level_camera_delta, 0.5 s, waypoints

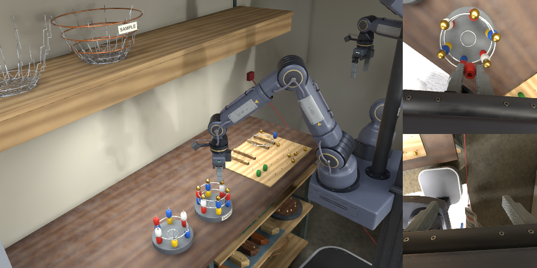R 722 615 1657, 0 100 0, 73 0 69, 110. L 34 830 1155, 0 100 0, 6 0 100, 20. Base. Camera 993, -2 48 87, 100 4 0

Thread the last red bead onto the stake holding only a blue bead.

R500500500500500500500 L425511394500500500490 B500500500
